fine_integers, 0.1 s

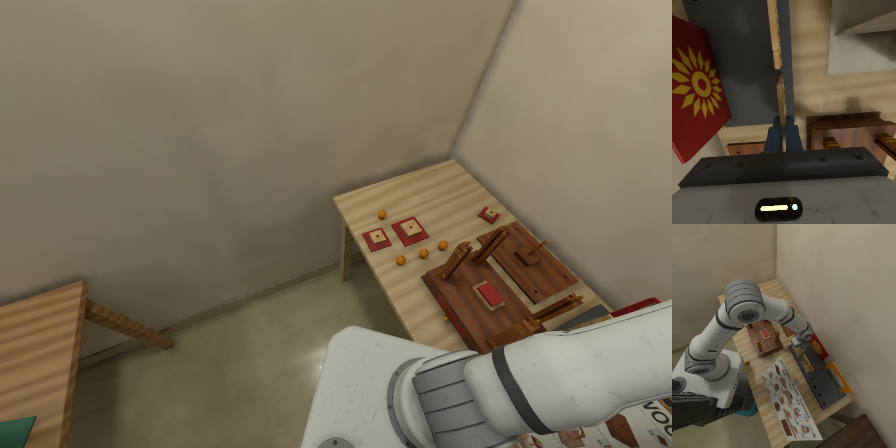R 313 -446 165, 0 0 -100, -62 78 0, 5. Base. Camera -5 169 819, 57 15 -81, 26 -97 0
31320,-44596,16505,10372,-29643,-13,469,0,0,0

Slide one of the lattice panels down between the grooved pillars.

31323,-44577,18705,10311,-29664,-15,0,13,0,-1
